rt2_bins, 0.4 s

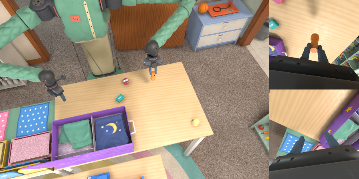R 601 -245 953, 14 0 -99, 68 73 10, 69. L 561 417 975, 24 0 -97, 0 100 0, 25. Base. Camera 1317 193 2048, -52 6 -85, 19 98 -5

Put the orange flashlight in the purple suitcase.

0 126 128 128 119 122 173 94 171 75 134 128 128 128 206 128 128 128
